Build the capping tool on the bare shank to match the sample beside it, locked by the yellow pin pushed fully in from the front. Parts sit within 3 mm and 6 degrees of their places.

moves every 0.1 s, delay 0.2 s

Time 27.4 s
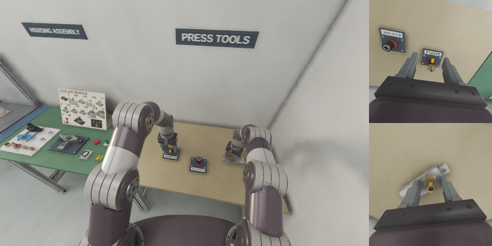C545 R579712378500600500419500558052e566605331 L477671366500600500402500518060e466565316

R500499499500501500460
R499499499500500500460
hold
hold
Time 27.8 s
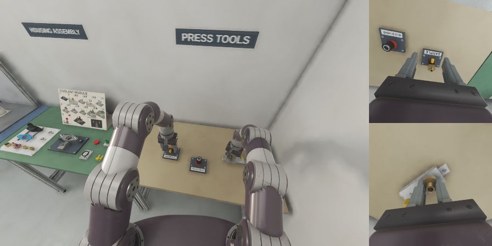C545 R579712378500600500419500559027e566605331 L477671366500600500402500518060e466565317

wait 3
R499498498
hold
hold
R499493499
R499486499
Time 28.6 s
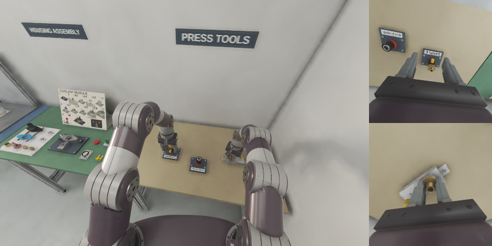C545 R579712378500600500419500559027e566604331 L477671366500600500402500518060e466565316

R499478498
R498472498500498500500
R492471498500488500500
R484473497500477500500
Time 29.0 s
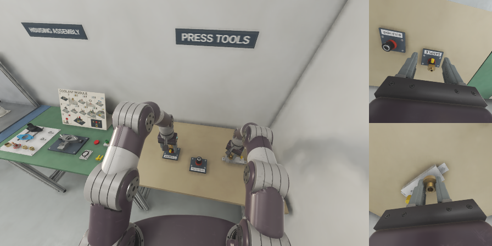C545 R579706378500600500419500558027e566598330 L477671366500600500402500518060e466565316

R477476496500470500500
R471479496500467500500
R468482495500466500500
R467485494500466500500
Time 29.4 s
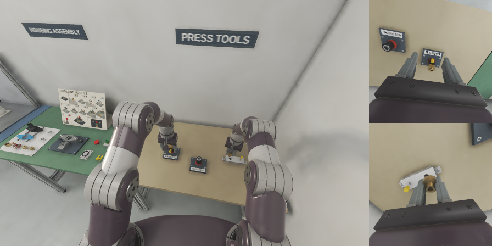C545 R573697377500600500406500534027e562590328 L477671366500600500402500518060e466565317

R466487494500466500500
R465489494499465500500
R464491494499465500500
R464493494500466501500
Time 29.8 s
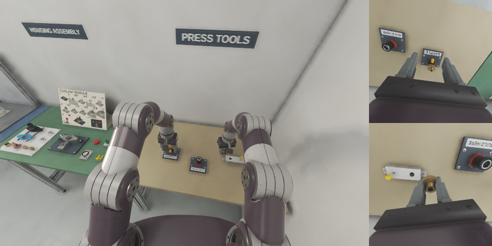C545 R560691375500600500401500484027e554583326 L477671366500600500402500518060e466565317

R464495494500466501500
R464497493500466500500
R464498494500466500500
R465500494500467501500
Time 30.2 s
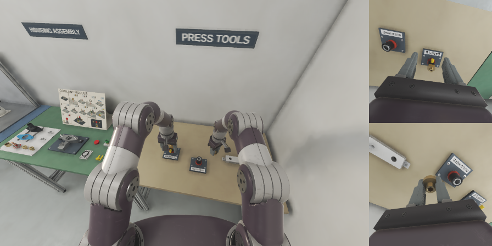C545 R545688373500600500421500438027e546580325 L477671366500600500402500518060e466565317

R467504494500468501500
R471506495500471501500
R479506496500479500500
R487504498501487500500
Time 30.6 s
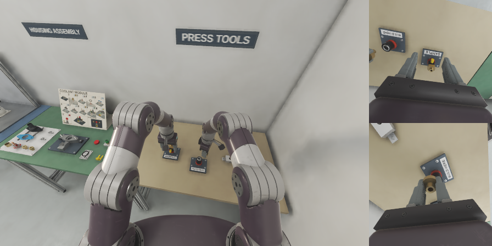C545 R529690371500600499465499406027e535581324 L477671366500600500402500518060e467565317

R495502498501494500500
hold
hold
hold
